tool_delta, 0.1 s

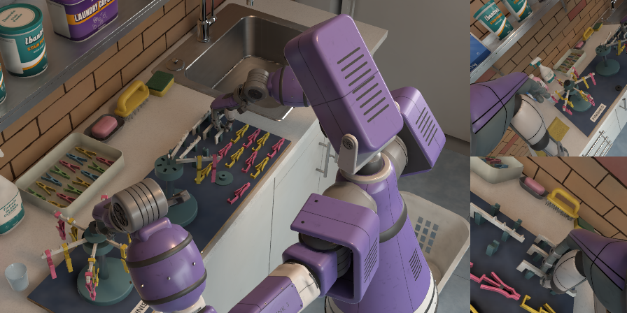R -25 1431 1669, 0 100 0, -86 0 51, 1, tips 15 37 124, 25 53 126, 7 54 125, -10 40 63. L -197 1028 874, 0 100 0, 62 0 -78, 90, tips 15 6 124, 23 -99 125, 6 -99 125, -10 -40 66. Base. Camera 1477, 1 68 73, 100 -1 0

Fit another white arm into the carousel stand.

R500500485500500500499t501512496i498493497m499494498r500500498 L500500500500500500501t500500500i500500500m500500501r500500500 B500500500
